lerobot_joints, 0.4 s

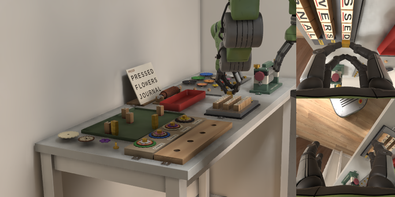R joints -10 -61 95 84 105 164 45, 341 -154 176, 0 0 -100, 34 94 0, 126, tips 18 -74 147, 18 74 147, -18 74 147, -18 -74 147. L joints -19 8 36 62 43 -107 -83, 582 -19 63, 23 -25 -94, 73 68 0, 14, tips 18 15 147, 18 -15 147, -18 -6 145, -18 4 146. Torso joints 729. Base. Camera -1139 847 497, 93 -28 -24, -30 -95 -3
{"right_j1.pos": -9.6, "right_j2.pos": -61.2, "right_j3.pos": 95.2, "right_j4.pos": 84.4, "right_j5.pos": 105.4, "right_j6.pos": 164.3, "right_j7.pos": 45.2, "right_grip.pos": 100, "right_thumb_x.pos": 18.4, "right_thumb_y.pos": -73.8, "right_thumb_z.pos": 146.7, "right_index_x.pos": 18.4, "right_index_y.pos": 73.6, "right_index_z.pos": 146.7, "right_middle_x.pos": -18.4, "right_middle_y.pos": 73.6, "right_middle_z.pos": 146.7, "right_ring_x.pos": -18.4, "right_ring_y.pos": -73.6, "right_ring_z.pos": 146.7, "left_j1.pos": -19.2, "left_j2.pos": 7.9, "left_j3.pos": 35.8, "left_j4.pos": 62.1, "left_j5.pos": 43.3, "left_j6.pos": -106.9, "left_j7.pos": -82.6, "left_grip.pos": 11, "left_thumb_x.pos": 18.2, "left_thumb_y.pos": 15.0, "left_thumb_z.pos": 146.6, "left_index_x.pos": 18.4, "left_index_y.pos": -15.3, "left_index_z.pos": 146.5, "left_middle_x.pos": -18.4, "left_middle_y.pos": -6.0, "left_middle_z.pos": 145.5, "left_ring_x.pos": -18.4, "left_ring_y.pos": 4.5, "left_ring_z.pos": 145.5, "t1.pos": 729.4, "forward.pos": 0.0, "left.pos": 0.0, "turn_left.pos": 0.0}

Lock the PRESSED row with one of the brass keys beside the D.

{"right_j1.pos": -9.6, "right_j2.pos": -61.2, "right_j3.pos": 95.2, "right_j4.pos": 84.3, "right_j5.pos": 105.4, "right_j6.pos": 164.3, "right_j7.pos": 45.2, "right_grip.pos": 100, "right_thumb_x.pos": 18.4, "right_thumb_y.pos": -73.8, "right_thumb_z.pos": 146.7, "right_index_x.pos": 18.4, "right_index_y.pos": 73.6, "right_index_z.pos": 146.7, "right_middle_x.pos": -18.4, "right_middle_y.pos": 73.6, "right_middle_z.pos": 146.7, "right_ring_x.pos": -18.4, "right_ring_y.pos": -73.6, "right_ring_z.pos": 146.7, "left_j1.pos": -19.2, "left_j2.pos": 8.1, "left_j3.pos": 35.7, "left_j4.pos": 61.9, "left_j5.pos": 43.2, "left_j6.pos": -106.8, "left_j7.pos": -82.7, "left_grip.pos": 13, "left_thumb_x.pos": 18.2, "left_thumb_y.pos": 16.1, "left_thumb_z.pos": 146.7, "left_index_x.pos": 18.4, "left_index_y.pos": -16.4, "left_index_z.pos": 146.5, "left_middle_x.pos": -18.4, "left_middle_y.pos": -7.2, "left_middle_z.pos": 145.6, "left_ring_x.pos": -18.4, "left_ring_y.pos": 5.6, "left_ring_z.pos": 145.6, "t1.pos": 729.4, "forward.pos": -0.1, "left.pos": -0.1, "turn_left.pos": 0.0}
